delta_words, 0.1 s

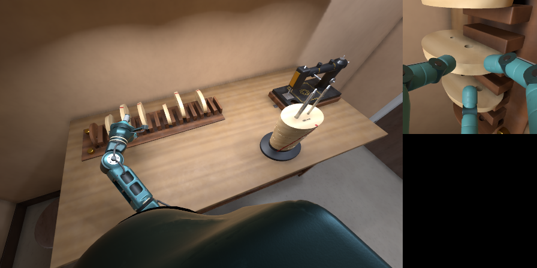R -343 578 464, -27 58 77, -28 72 -64, 36, tips 0 -26 153, 23 13 153, -23 13 152. Base. Head -36 54. Camera 695, 0 81 59, 100 0 0

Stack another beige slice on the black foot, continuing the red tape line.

R left 5 down 11 away 12 tipaway 0 close 1t500500500i500500500m500499500 B500500500
